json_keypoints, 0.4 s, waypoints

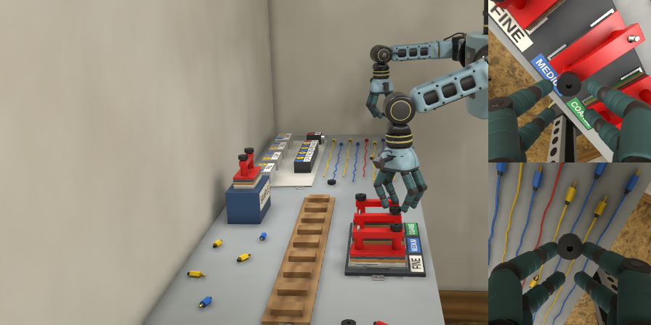R 371 -453 133, 0 0 -100, -92 -39 0, 22, tips 19 -19 131, 19 20 131, -19 13 129, -19 -13 130. L 338 558 108, 0 0 -100, 81 -59 0, 33, tips 19 25 131, 19 -25 131, -19 -24 131, -19 24 131. Base. Camera 383 2104 596, 19 -95 -24, -98 -18 -6
{"right": {"points": [371.1, -452.4, 253.3, 390.8, -444.8, 133.3, 352.2, -461.0, 133.2], "thumb": [18.8, -18.5, 131.1], "index": [18.6, 19.5, 131.0], "middle": [-18.6, 12.9, 129.4], "ring": [-18.6, -12.7, 129.5]}, "left": {"points": [338.5, 558.8, 228.5, 360.1, 542.8, 108.5, 316.9, 574.1, 108.4], "thumb": [18.6, 24.7, 131.5], "index": [18.6, -24.9, 131.0], "middle": [-18.6, -24.3, 131.3], "ring": [-18.6, 24.3, 131.0]}, "base": [0.0, 0.0, 0.000]}

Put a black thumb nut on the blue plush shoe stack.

{"right": {"points": [371.1, -452.4, 253.5, 383.6, -447.7, 133.5, 359.4, -457.9, 133.5], "thumb": [18.8, -14.5, 130.0], "index": [18.6, 12.7, 129.0]}, "left": {"points": [356.4, 557.0, 228.5, 380.8, 566.8, 108.4, 331.7, 546.3, 108.5], "thumb": [18.6, 24.6, 131.5], "index": [18.6, -25.0, 130.9], "middle": [-18.6, -23.9, 130.9], "ring": [-18.6, 24.5, 131.0]}, "base": [-0.1, 0.2, 0.000]}
